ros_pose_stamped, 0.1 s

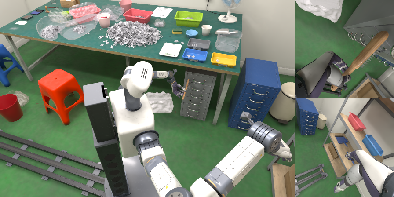R 468 -416 543, 0 0 -100, 100 0 0, 96, tips 15 -12 123, 21 106 124, 4 106 125, -13 107 122, -28 104 102. L 604 533 4, 67 -67 -32, 12 -32 94, 13, tips 15 -24 124, 21 -52 125, 4 -51 126, -12 -47 122, -28 -87 110. Base. Camera -54 -681 1252, 18 69 -70, 96 -28 -3
right_pose: {position: {x: 0.4676, y: -0.4161, z: 0.5432}, orientation: {x: -0.707, y: -0.707, z: 0.001, w: 0.000}}
right_gripper: {position: 0.0960}
right_thumb: {thumb_x: 0.0150, thumb_y: -0.0120, thumb_z: 0.1231}
right_index: {index_x: 0.0211, index_y: 0.1056, index_z: 0.1242}
right_middle: {middle_x: 0.0040, middle_y: 0.1063, middle_z: 0.1253}
right_ring: {ring_x: -0.0125, ring_y: 0.1067, ring_z: 0.1216}
right_little: {little_x: -0.0281, little_y: 0.1044, little_z: 0.1022}
left_pose: {position: {x: 0.6035, y: 0.5329, z: 0.0044}, orientation: {x: 0.771, y: 0.256, z: 0.260, w: 0.523}}
left_gripper: {position: 0.0130}
left_thumb: {thumb_x: 0.0147, thumb_y: -0.0235, thumb_z: 0.1241}
left_index: {index_x: 0.0211, index_y: -0.0522, index_z: 0.1254}
left_middle: {middle_x: 0.0042, middle_y: -0.0507, middle_z: 0.1260}
left_ring: {ring_x: -0.0124, ring_y: -0.0472, ring_z: 0.1217}
left_little: {little_x: -0.0279, little_y: -0.0870, little_z: 0.1099}
base: {forward: 0.0000, left: 0.0000, turn_left: 0.000}

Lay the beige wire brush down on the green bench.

right_pose: {position: {x: 0.4662, y: -0.4161, z: 0.5438}, orientation: {x: -0.707, y: -0.707, z: 0.000, w: 0.000}}
right_thumb: {thumb_x: 0.0149, thumb_y: -0.0120, thumb_z: 0.1231}
left_pose: {position: {x: 0.5792, y: 0.5006, z: 0.0054}, orientation: {x: 0.771, y: 0.255, z: 0.262, w: 0.521}}
left_gripper: {position: 0.0000}
left_thumb: {thumb_x: 0.0142, thumb_y: -0.0677, thumb_z: 0.1041}
left_index: {index_x: 0.0185, index_y: -0.0266, index_z: 0.1113}
left_middle: {middle_x: 0.0054, middle_y: -0.0315, middle_z: 0.1130}
left_ring: {ring_x: -0.0119, ring_y: -0.0450, ring_z: 0.1208}
left_little: {little_x: -0.0277, little_y: -0.0890, little_z: 0.1090}
base: {forward: 0.0000, left: 0.0001, turn_left: 0.000}
